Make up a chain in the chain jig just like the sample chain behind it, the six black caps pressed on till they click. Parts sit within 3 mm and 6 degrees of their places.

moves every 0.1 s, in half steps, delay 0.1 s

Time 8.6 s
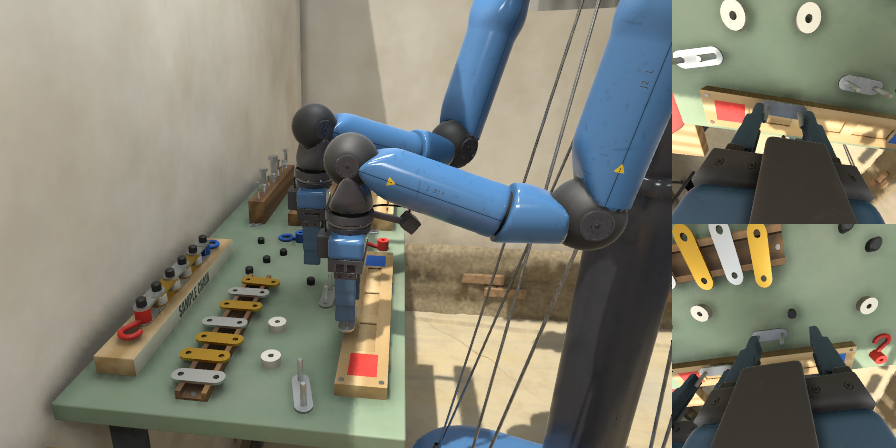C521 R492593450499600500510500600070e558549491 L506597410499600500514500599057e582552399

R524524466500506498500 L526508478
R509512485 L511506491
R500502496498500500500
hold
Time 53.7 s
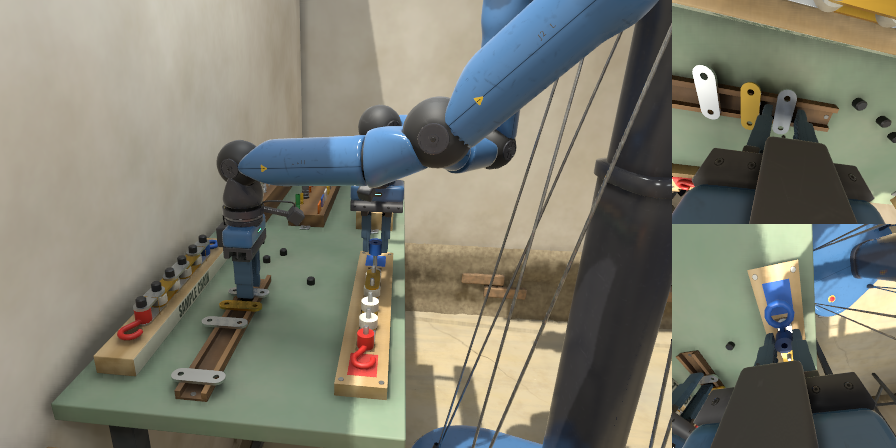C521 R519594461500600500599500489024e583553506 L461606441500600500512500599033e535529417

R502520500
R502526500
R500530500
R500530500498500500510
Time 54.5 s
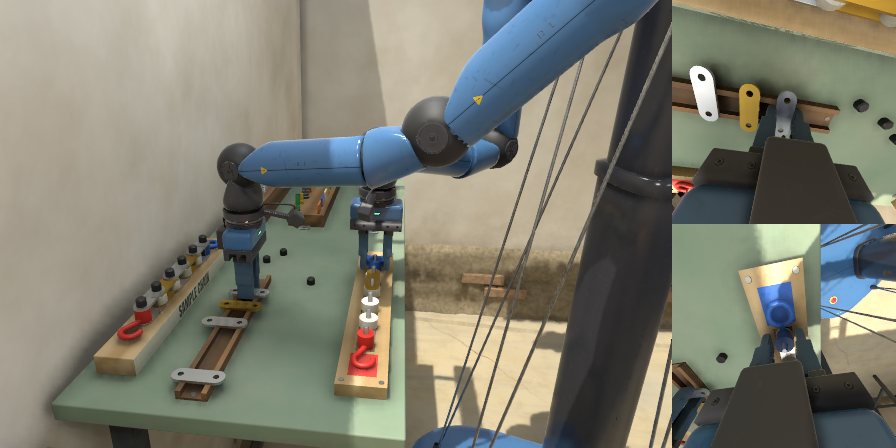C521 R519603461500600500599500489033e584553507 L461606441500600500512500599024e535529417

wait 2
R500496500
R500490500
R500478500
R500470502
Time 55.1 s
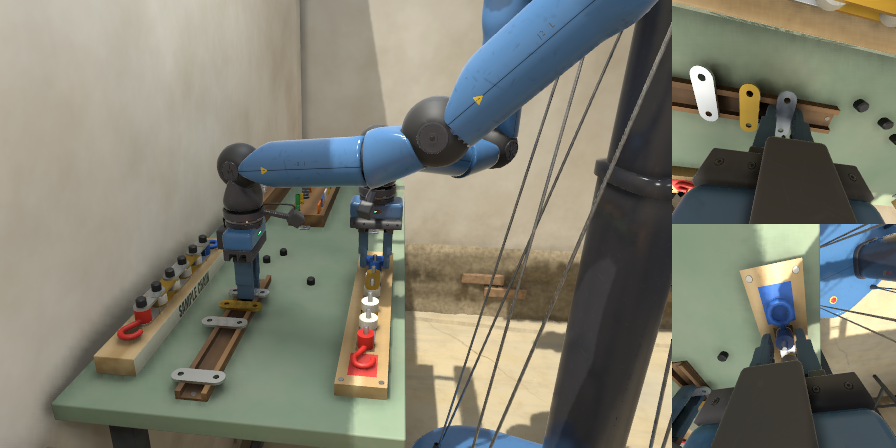C521 R519602461500600500599500489033e584553507 L461606441500600500512500599024e535529417

R499474514500494500500
R498484530500488500494
R494490557500478500500
R490490583500468500500
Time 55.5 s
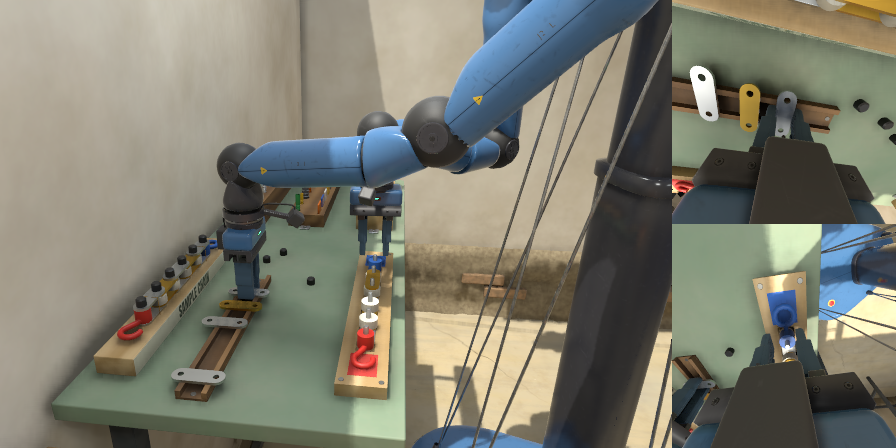C521 R518597466500600500600500496033e585553507 L461606441500600500512500599024e535529417

R489490599500460500500
R490490607502456500500
R488492609502456500500 L500496500500502500500
R486494609502456502500 L504490502500504500500
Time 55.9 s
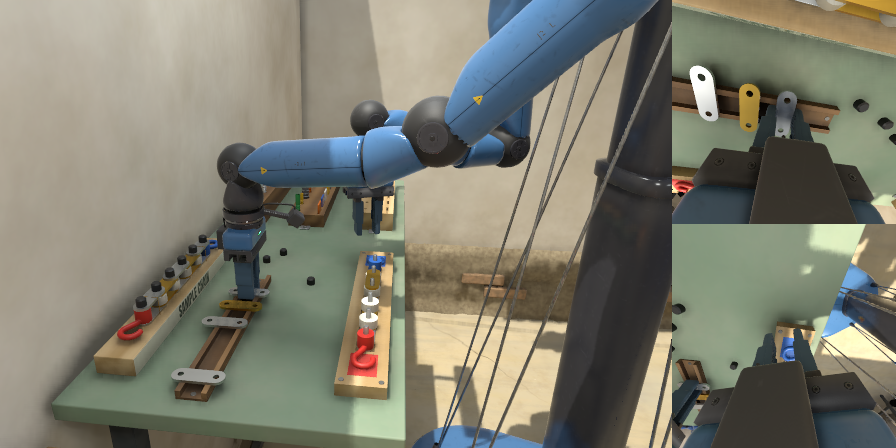C521 R516595488500600499597500526027e591552507 L461606441500600500512500599024e535529417

R488496611502456502500 L518478505500514500500
R488496611502456500500 L537468509500528500500
R488496611502456500500 L561464513498546500500
R488498611502456500500 L582466518498562500500
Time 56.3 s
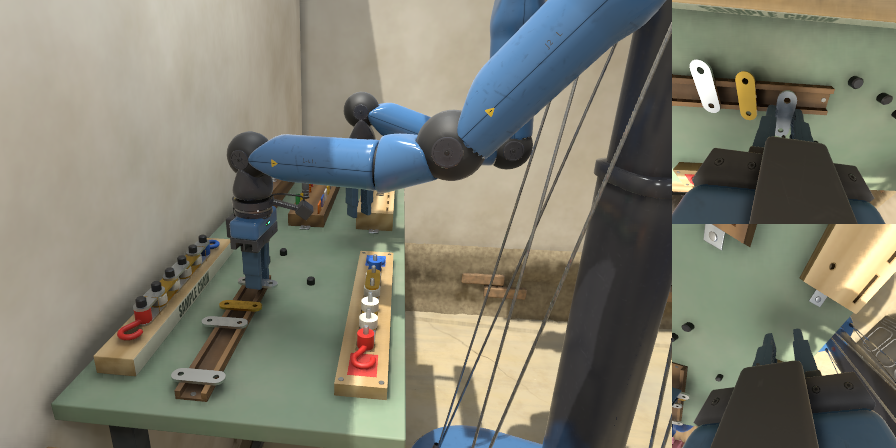C521 R512594512500600499583501556027e591552504 L466601443500600500528500596024e540533416

R488500611502456500500 L592472521500570498500
R488500611502456500500 L594478523500574498500
R486502611502456500500 L594482523500576498500
R486504613502456500500 L596486523500576498500
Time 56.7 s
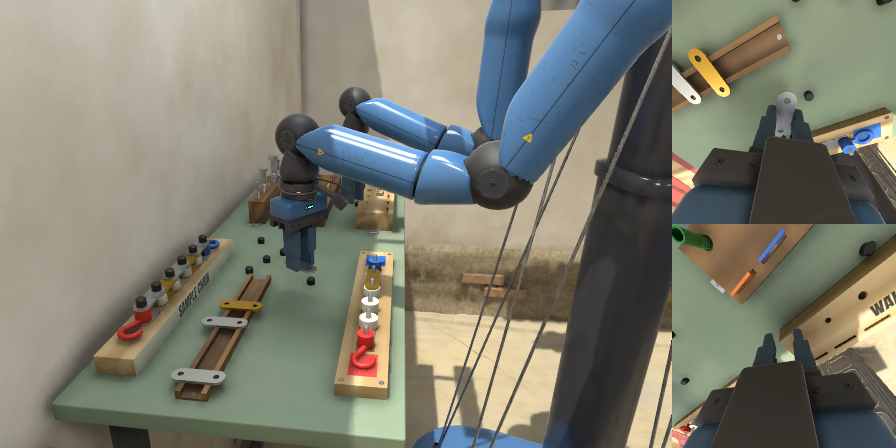C521 R510594536500600499560501580027e582553504 L486595447499600500573500568024e557544414

R486504613502454502500 L596488525500576498500
R486504609502456502500 L594492525500574500500
R488504603502460500500 L588498522500570500500
R489506593502462500500 L580506518500562498500
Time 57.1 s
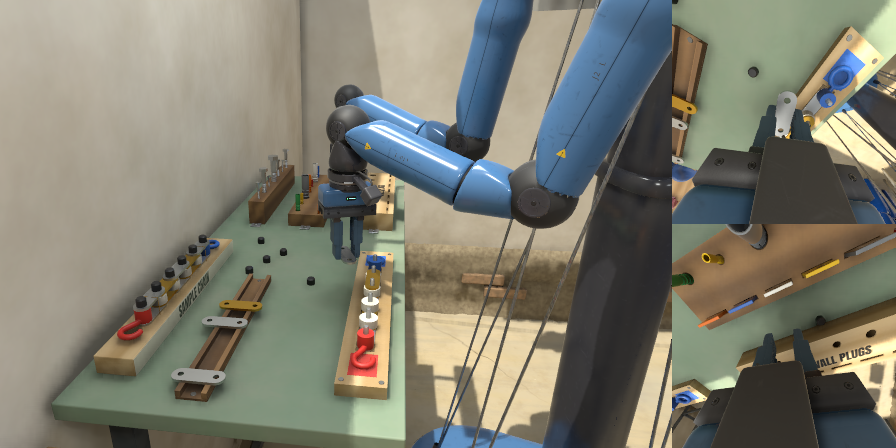C521 R507595560500600499531501595027e571552512 L507593453499600500598501518024e572549411

R491506569502472500500 L557508514500546498500
R493504543502484500500 L535508509500528500500
R495502518502492500500 L516504503500512500500
R498500504
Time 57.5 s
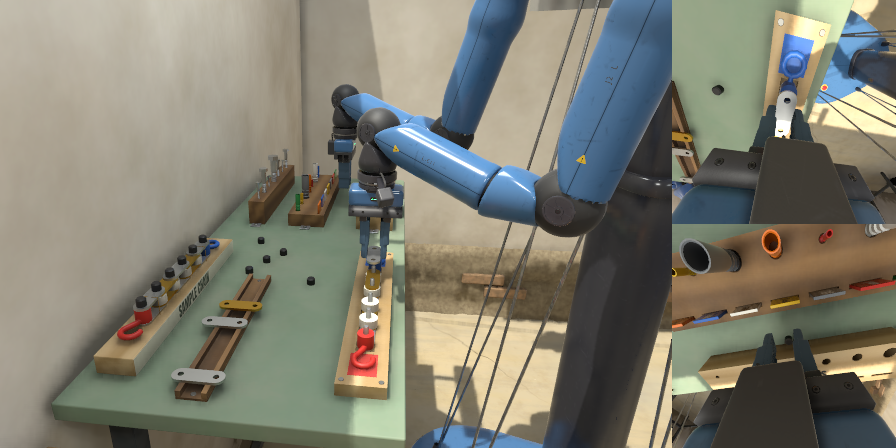C521 R505596573500600499513501599027e564550520 L518594455500600500599500488024e580551408

L500500500
hold
hold
hold
hold
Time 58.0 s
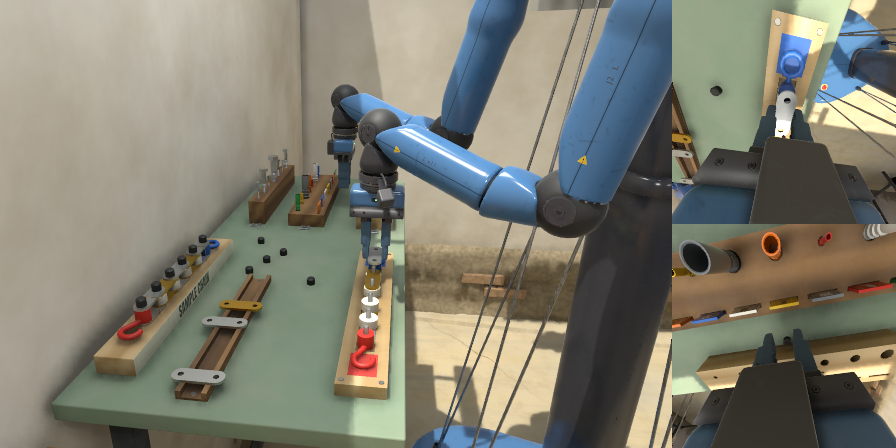C521 R505596573500600500512500599027e564550520 L518595455500600500599500488024e580551408

L498498500
hold
hold
hold
R504508500 L502506500500502500500
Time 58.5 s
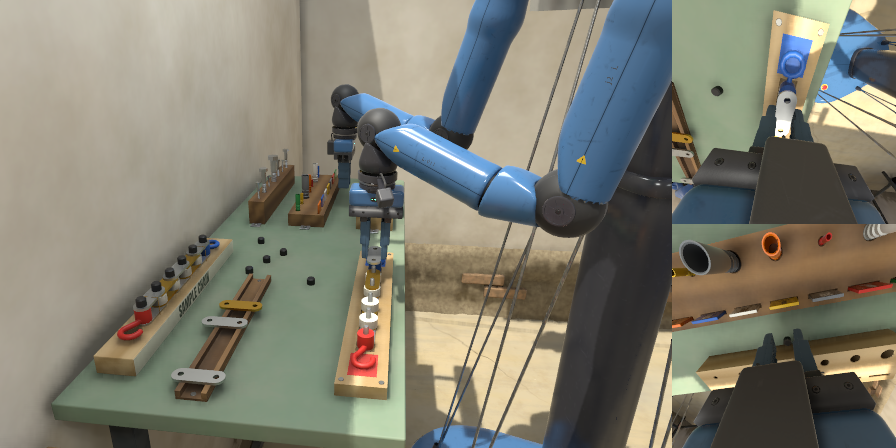C521 R505596573500600500512500599027e564550520 L518594455500600500599500488024e580551408

R510518499 L502510500
R520528497 L500512500
R526536496 L500512500
R526536496 L502512500
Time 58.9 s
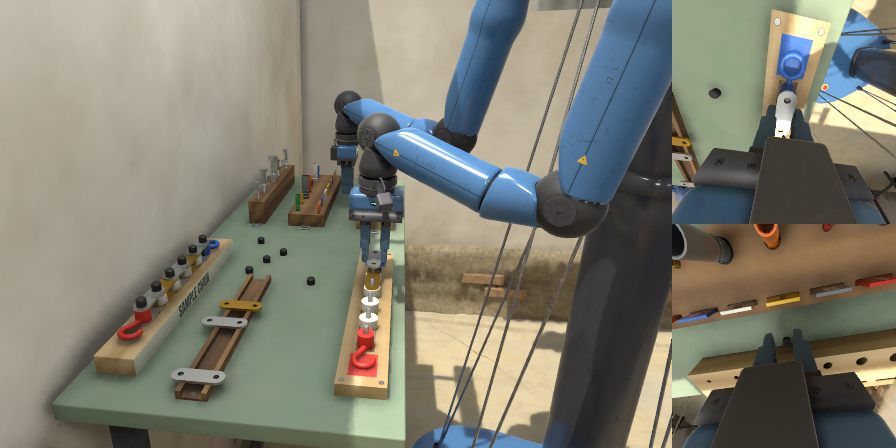C521 R508601573500600500512500599027e566550519 L518597455500600500599500487024e580551407

R522534496 L500514500500500500510
R516528497 L500510500500500500509
R512524497500500500473 L500506500
R506514500
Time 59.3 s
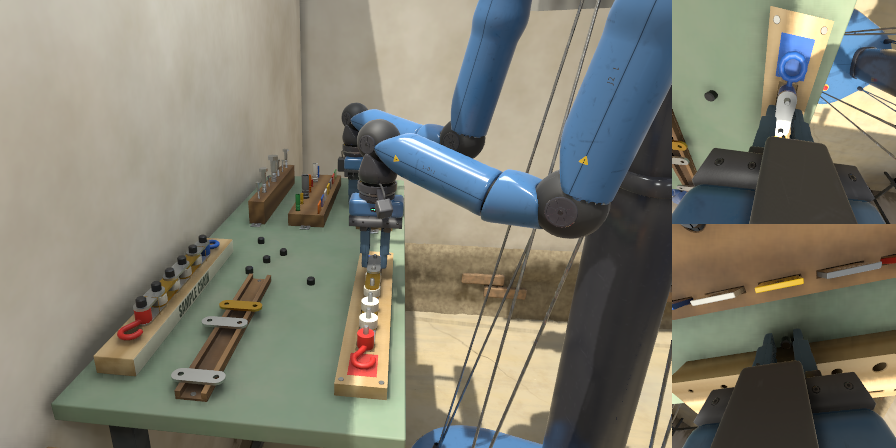C521 R513608572500600500512500599027e569551516 L518599455500600500599500487024e581552407

R502506502
hold
hold
L500496500
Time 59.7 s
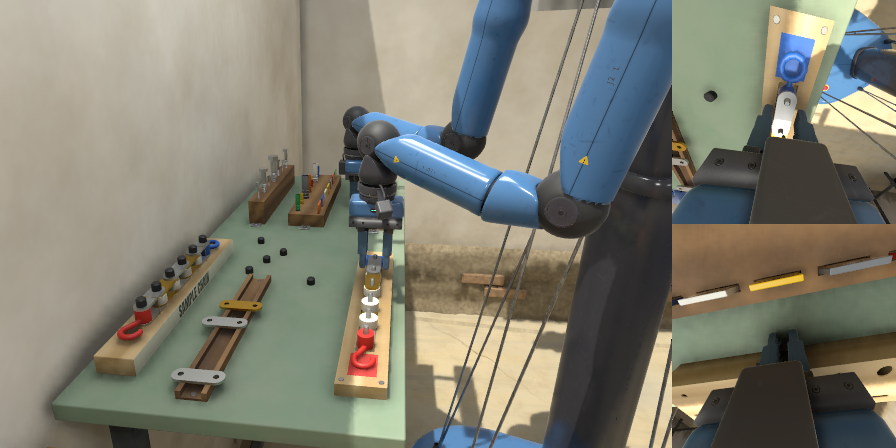C521 R513609572500600500512500599015e570552516 L518599455500600500599500487033e581552407

L498490500500498500500
R500496500 L490478497500492500500
R500490500 L481470491500484500500
R500478498 L467472484500476500500
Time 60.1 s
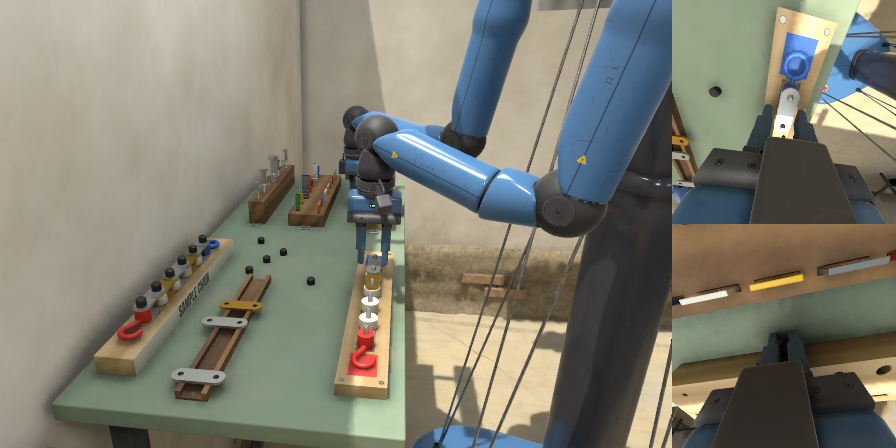C521 R513609572500600500512500599015e570552516 L516596455500600500600500491033e580551408

R500466498 L456482481500468500500
R500450500 L452490479500462500500
R500440498 L450496478500462500500
R501456486 L450500478500462500500
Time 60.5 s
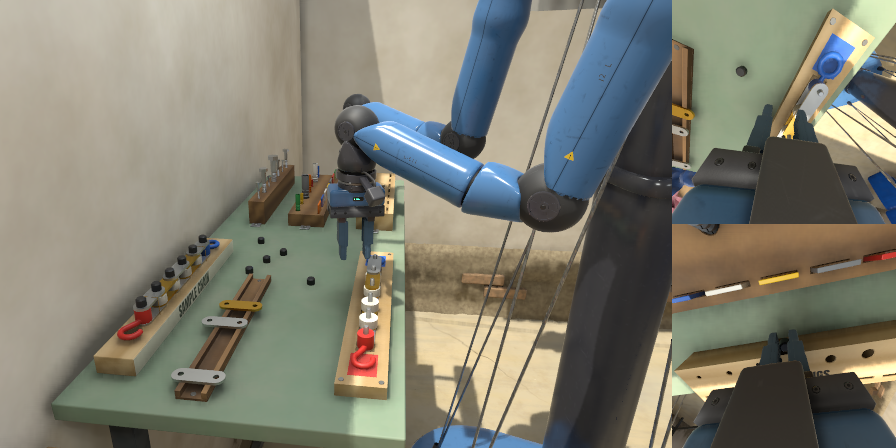C521 R513600572500600500512500599015e569552516 L507593451500600500599500517033e574550409

R502476468 L450502478500462500500
R503486436 L448502478500460500500
R503488408 L450504478500460500500
R504490389 L450506478500462502500
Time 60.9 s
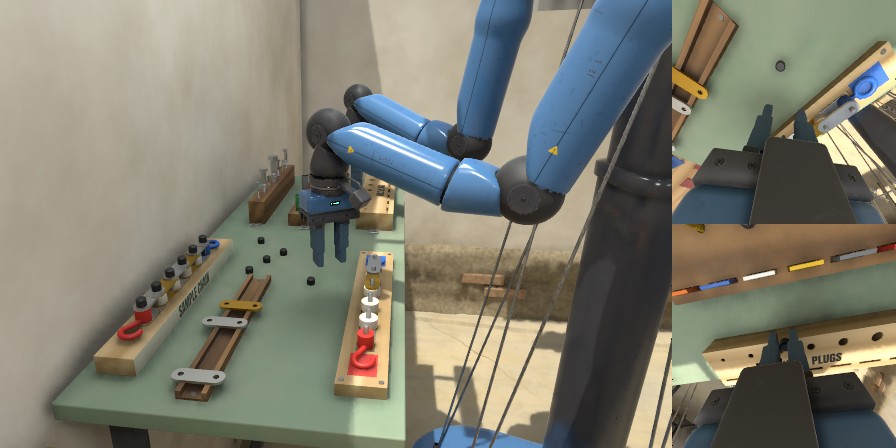C521 R513594562500600500512500599015e572552512 L495593446501600500589499545033e567548411

R505490381 L450506478500462502500
R505492379 L450506478500462500500
R503494379 L450508480500462500500
R503496377 L448510478498462500500
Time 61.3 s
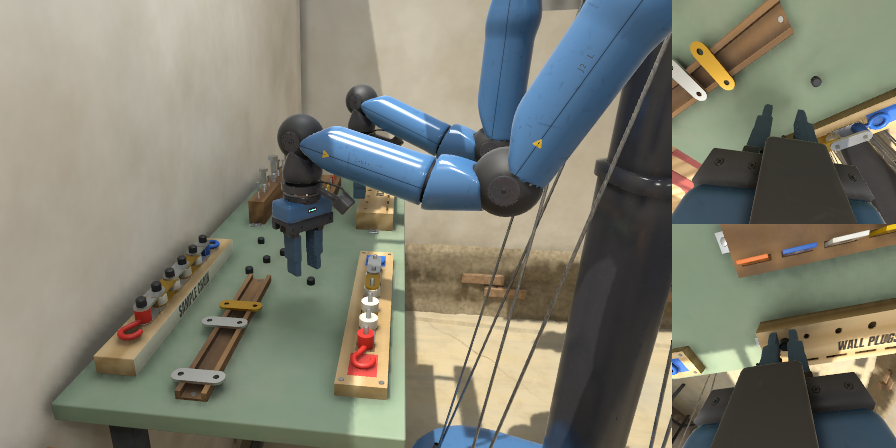C521 R514592536500600501512499599015e583553503 L484595441501600500572499569033e559545411

R503498379 L448510478498462502500
R503498379 L450510478500460502500
R503498377 L450510478500460500500
R505502377 L450512480500462500500
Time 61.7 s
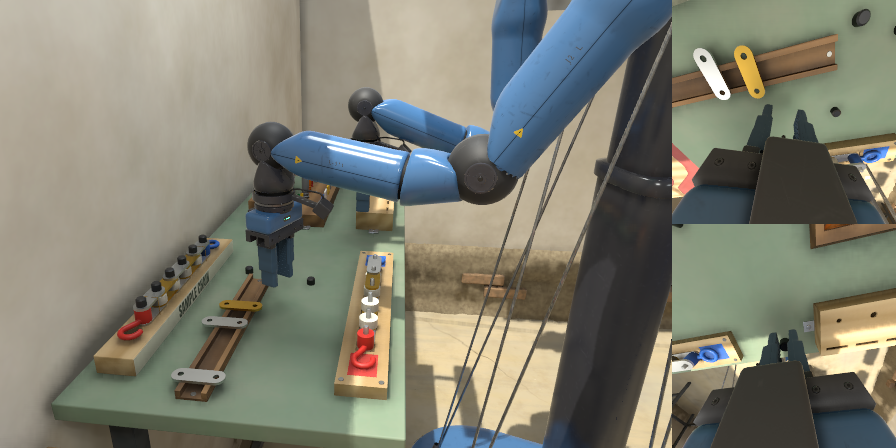C521 R515592509500600501512499599015e592552503 L473598436500600500548500588033e550541412

R503504377 L450512480500462502500
R503504377 L452512479500464502500
R503504377 L456512481500468500500
R503506383 L469510486500478500500
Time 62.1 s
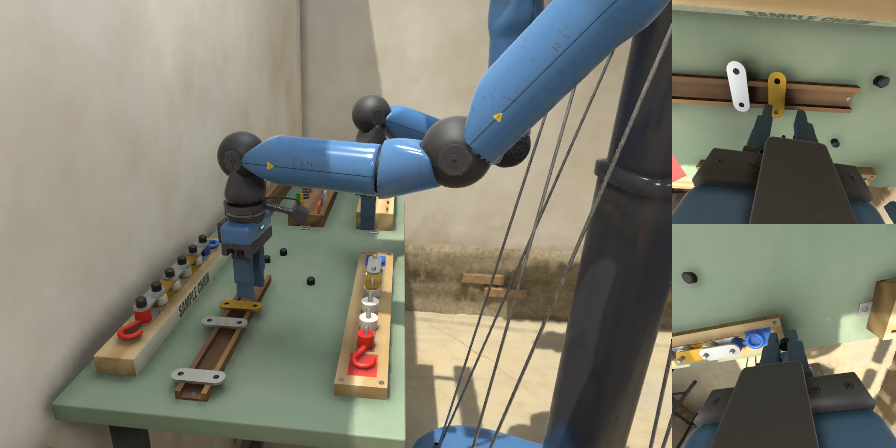C521 R516592483500600501512499599015e591552507 L462601431500600500522500598033e540535411

R502506398 L483506493500486502500
R500506424 L494504496
R501506454
R500504478
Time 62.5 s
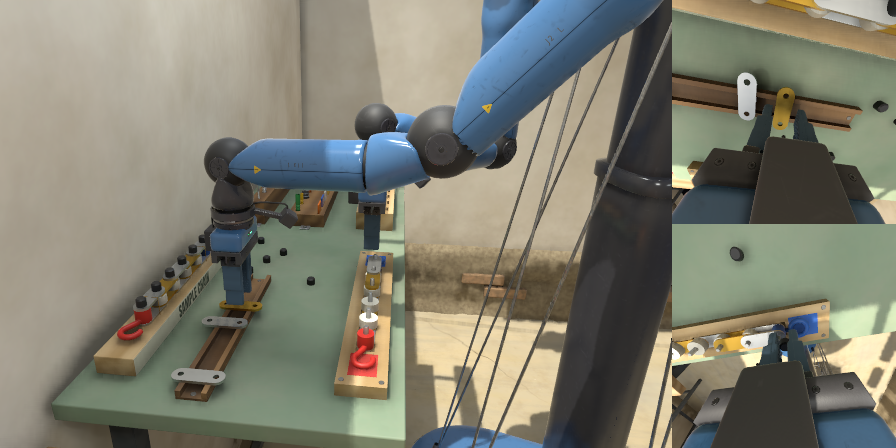C521 R517594463500600500512500599015e583553506 L459602430500600500512500599033e536531411

R500500494500500500500
hold
R500500500
hold
hold
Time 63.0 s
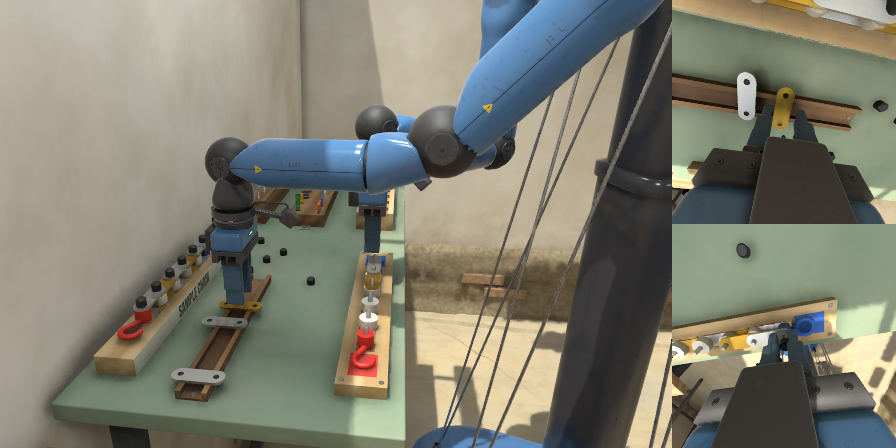C521 R517594462500600500512500599015e582553505 L459602430500600500513500599033e536531411

R500504500 L502514498
R500510500 L502528498500500500467
R500512500 L500522500
R500512500500500500510 L500508500
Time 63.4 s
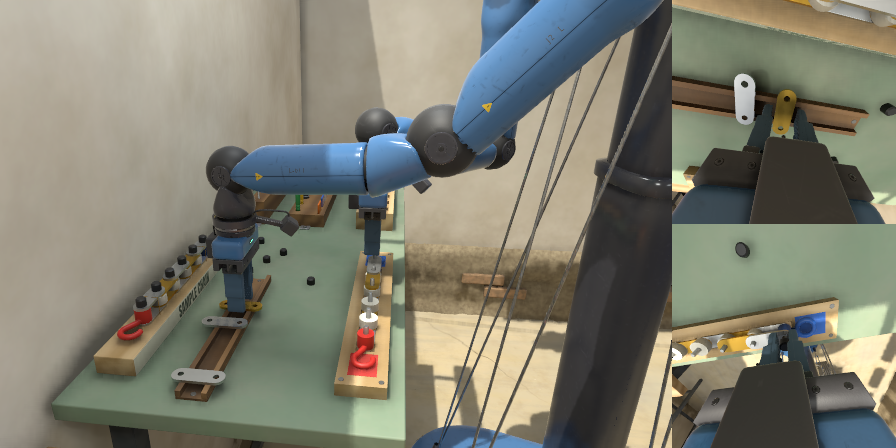C521 R517595462500600500512500599015e582553505 L459606429500600500513500599033e536531411

R500510500500500500509
R500508500
R500506500
hold
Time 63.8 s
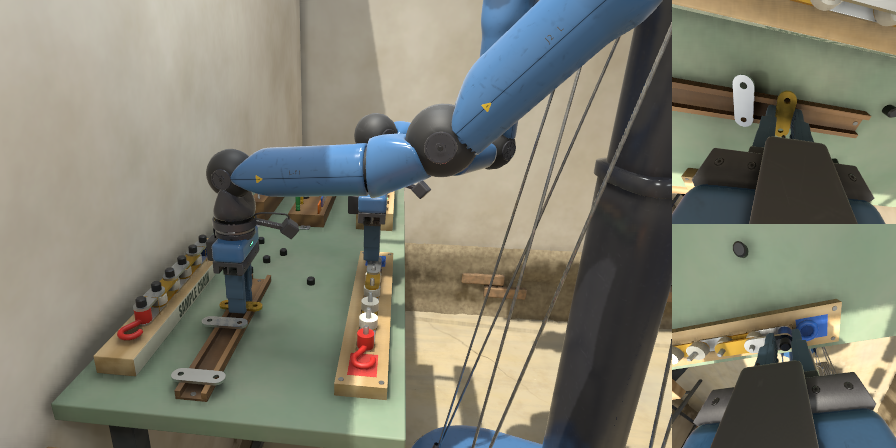C521 R517598462500600500512500599025e582553505 L459606429500600500513500599024e535531411

hold
R500498500
R502494500 L500496500
R500490500 L502490500500502500500
R498480502 L514478497500512500500
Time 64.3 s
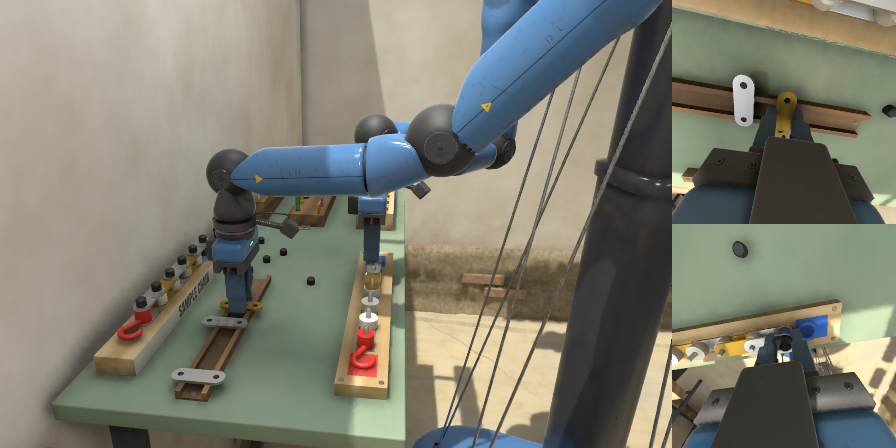C521 R517597462500600500512500599024e582553505 L459606429500600500513500599024e535531411

R492470507500498500503 L530468494500524500500
R473476518500494500500 L551468490500540500500
R452486534500488500500 L565470487500552498500
R432496551500482500500 L573476485500560498500
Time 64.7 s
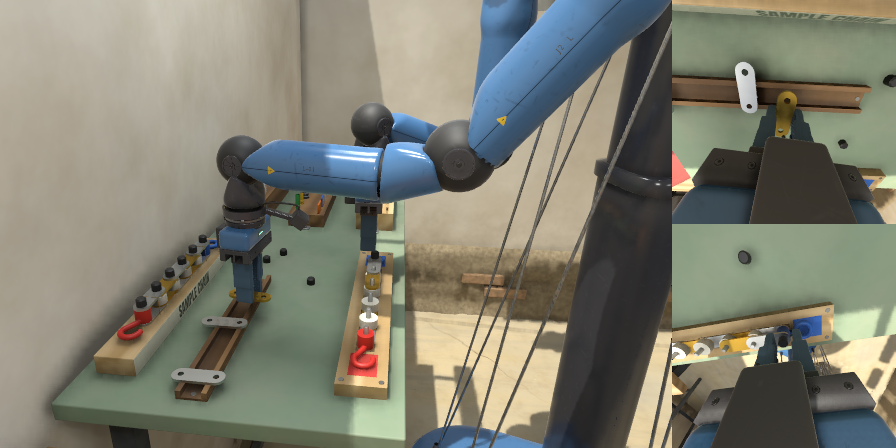C521 R514593464500600500510500599024e580553504 L465600428499600500531500595024e543537409

R413502565500478500500 L575480484500562498500
R405508571500478500500 L575484484500564498500
R405510571502476502500 L575486484500564500500
R405514571502476502500 L577490484498564500500
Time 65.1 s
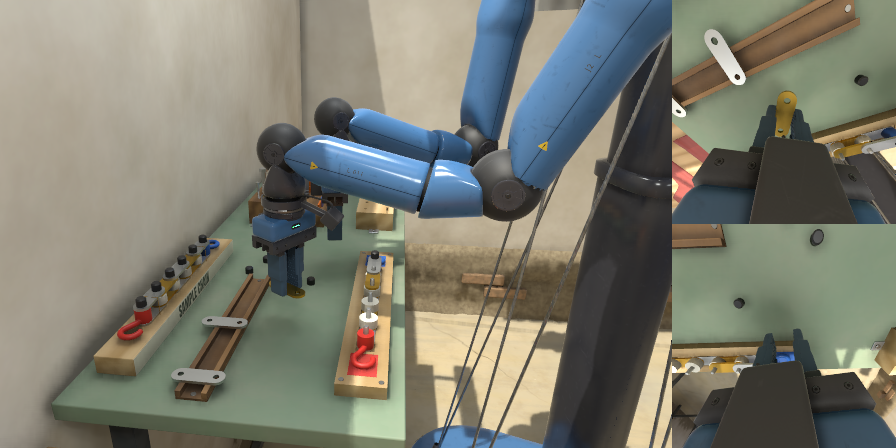C521 R496593477501600499495501600027e570552501 L482595425500600500570500571024e559546406

R405516571500476500500 L577490482498562500500
R405518571500476502500 L575492482500562498500
R405520569502476502500 L573496485500562498500
R411522567502478502500 L569500487500558498500
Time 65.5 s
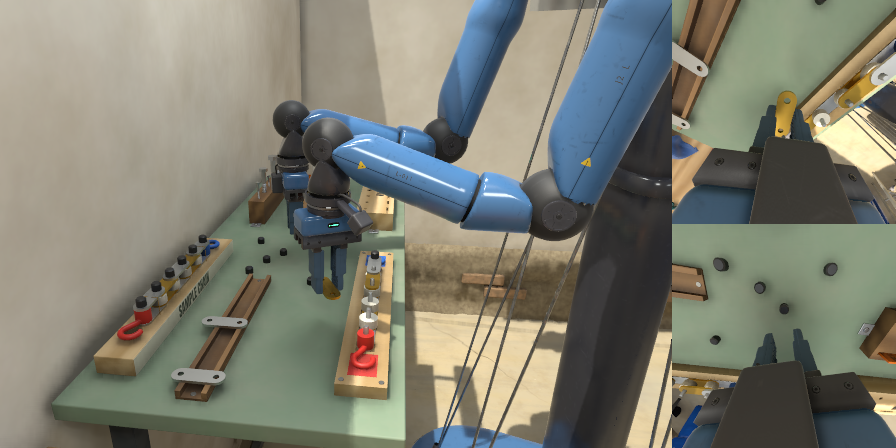C521 R475596492500600499477501597027e554549502 L498593421500600500595500531024e574551402

R420522560500480502500 L563504487500552500500
R441520543500486502500 L545506491500540500500
R464512525502492502500 L528506494500524500500
R483506511502496502500 L514504497500510498500
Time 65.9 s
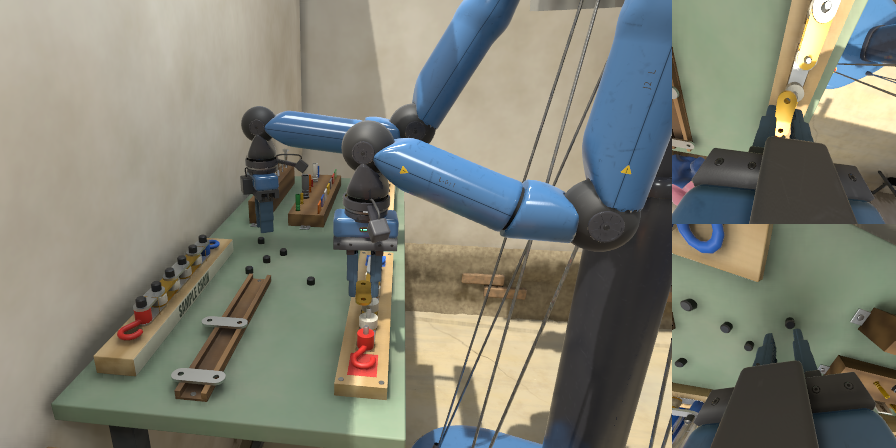C521 R458601505500600499463501593027e538542505 L511594418500600500600500492024e587553399

hold
L500500500500500500500
R502500498500500500500
R502502500
R502516498 L500504500
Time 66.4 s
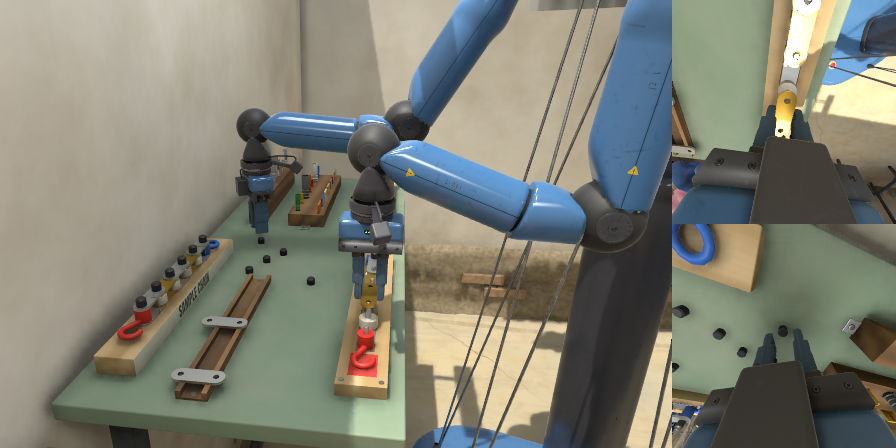C521 R456602506500600500462500592027e536541505 L513594418500600500599500488024e589553399

R502530496 L502510500
R502532496 L502512500
R502526500500500500473 L500512500
R500516500 L500516500
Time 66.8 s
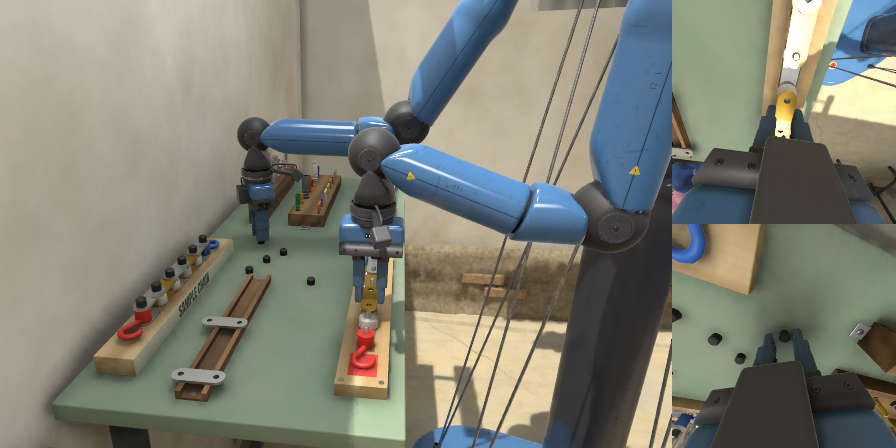C521 R457607506500600500462500592027e536541505 L513596418500600500599500488024e589553399

L500520500500500500510
R500500500 L500516500500500500509
L500508500
hold
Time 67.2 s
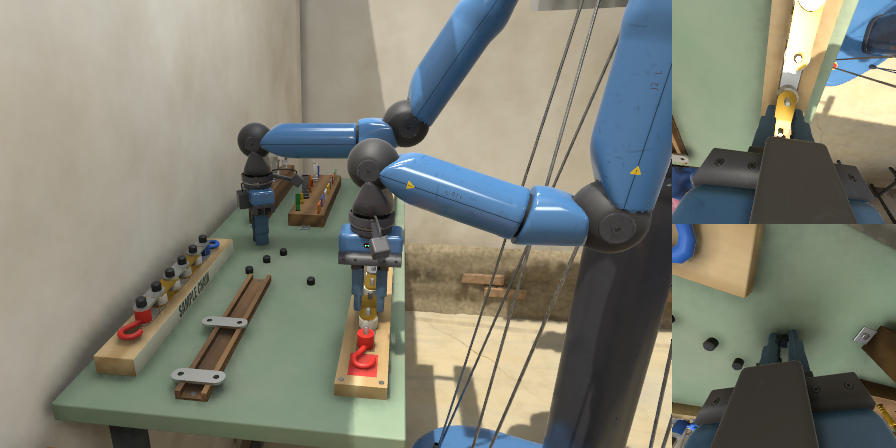C521 R457609506500600500462500592015e536541505 L513600418500600500599500488032e590553398

hold
R500496500
R504490496
R517478485 L502496500
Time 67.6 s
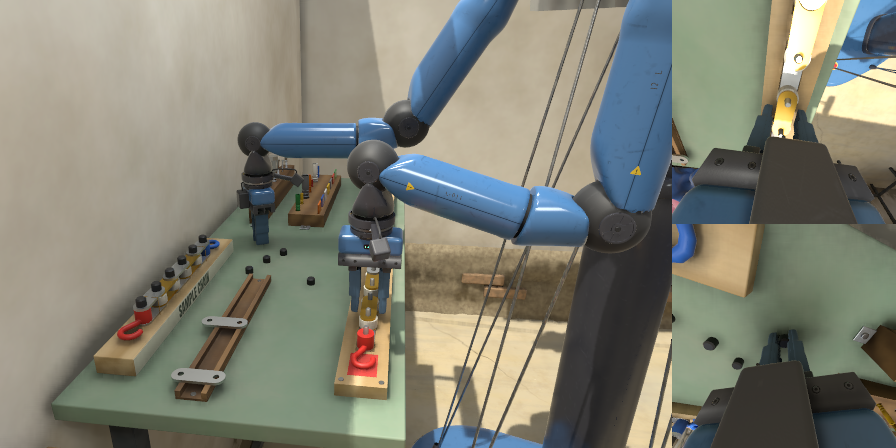C521 R457609506500600500462500592015e536541505 L513600418500600500599500488033e590553398

R534468469 L500490500
R554464450 L494478500500496500500
R571466433 L484468499500486500500
R581472424 L458470497500468500500
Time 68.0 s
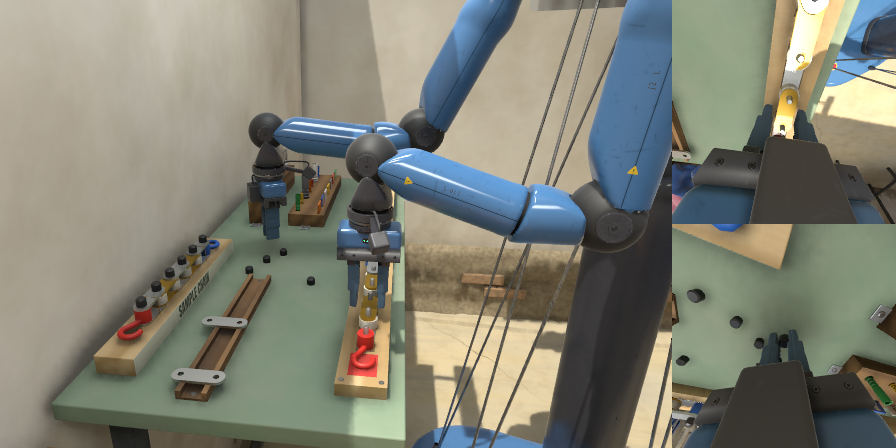C521 R466602497499600500462500592015e544545503 L512597418500600500600500490033e589553399

R582476420 L434478497500448500500
R584480420 L412490499500432500500
R582482422 L398502500500422500500
R584484420 L394510498500418500500
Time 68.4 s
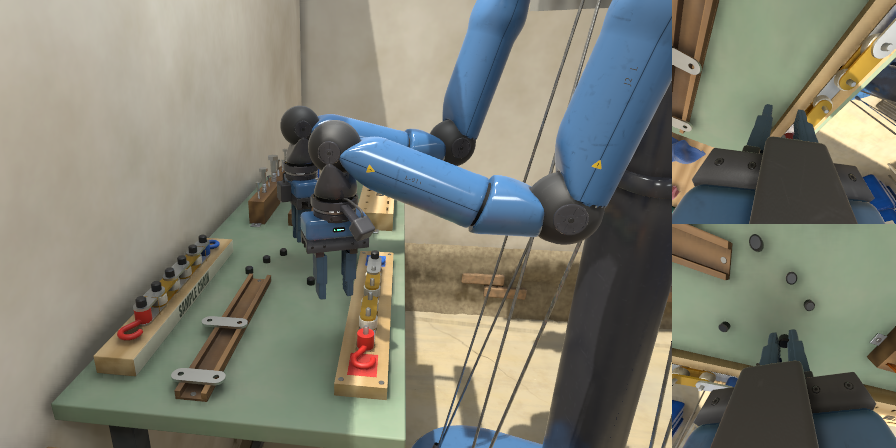C521 R484597480499600500462499592015e559550500 L496594418500600500594500533033e575551401

R586486419 L395512496500418500500
R586488419 L395516496498418502500
R584490420 L396520498498420502500
R579494424 L402522497500424502500
